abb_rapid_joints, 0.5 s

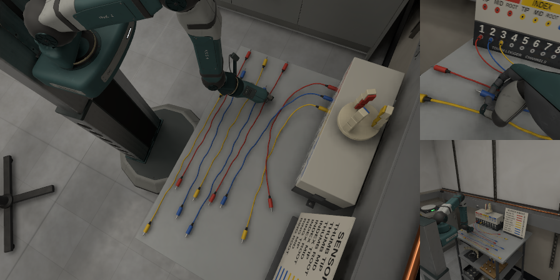R joints -16 69 112 -48 41, 544 170 -4, 14 45 -88, 96 -28 1, 0, tips 19 36 106, 19 57 107, 7 44 68. Torso joints 809. Base. Camera 642 -305 945, -22 25 -94, 94 33 -13
MoveAbsJ [-15.6,69.5,112.5,-47.6,41.5], vmax, fine, tool0;
g_MoveTo 0.0;
Set_thumb [18.9,35.7,105.8];
Set_index [18.6,57.0,107.0];
Set_middle [6.6,43.7,67.7];
Set_torso [809.3];
Set_base [0.0,0.0,0.0];

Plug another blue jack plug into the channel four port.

MoveAbsJ [-15.2,63.9,115.5,-43.5,45.2], vmax, fine, tool0;
Set_thumb [19.7,53.8,94.9];
Set_index [22.6,38.8,95.6];
Set_middle [6.6,44.7,63.3];
